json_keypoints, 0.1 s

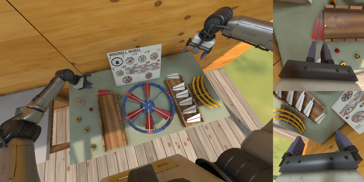R 521 -437 375, 0 0 -100, 68 73 0, 94. L 589 250 156, -7 -40 -91, -99 17 1, 18. Base. Head -15 69. Camera 214 -14 801, 35 -9 -93, -26 -97 0
{"right": {"points": [520.5, -437.0, 494.7, 482.0, -478.9, 374.7, 559.6, -395.4, 374.8]}, "left": {"points": [598.0, 298.0, 265.4, 570.3, 253.1, 156.0, 607.7, 246.7, 155.7]}, "base": [0.0, 0.0, 0.000], "head": [-0.260, 1.199]}

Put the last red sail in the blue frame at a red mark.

{"right": {"points": [520.5, -437.1, 494.9, 482.0, -478.9, 374.9, 559.7, -395.5, 375.0]}, "left": {"points": [597.1, 300.1, 238.1, 569.4, 255.2, 128.7, 606.8, 248.8, 128.4]}}
